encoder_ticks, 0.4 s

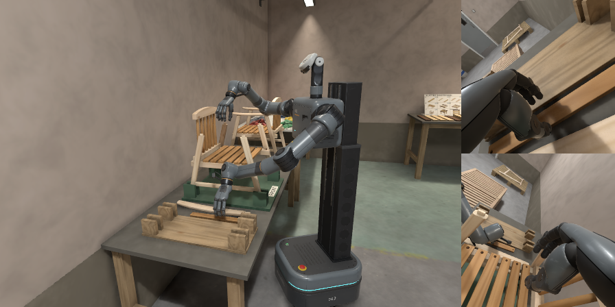R joints 28 80 2 127 99 -74 6, 501 -222 460, 7 9 -99, 70 70 11, 45, tips 16 16 124, 26 78 125, 6 77 124, -15 78 121. L joints 52 23 -80 72 30 -91 131, 606 107 34, 2 0 -100, -47 -88 -1, 46, tips 16 -16 124, 26 -78 125, 6 -77 124, -15 -78 121. Torso joints 590. Base. Camera 752 1375 703, -16 -95 -27, -98 18 -4
2363,2959,2074,3498,3171,1210,2115,45,16,16,124,26,78,125,6,77,124,-15,78,121,2643,2312,1143,2868,2387,1011,3537,46,16,-16,124,26,-78,125,6,-77,124,-15,-78,121,590,0,0,2048

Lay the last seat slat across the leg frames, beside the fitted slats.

2363,2959,2074,3498,3171,1210,2115,45,16,15,123,27,77,125,6,78,124,-16,78,121,2633,2291,1137,2833,2385,1025,3541,46,16,-16,124,27,-78,125,6,-77,124,-15,-78,121,590,0,0,2048
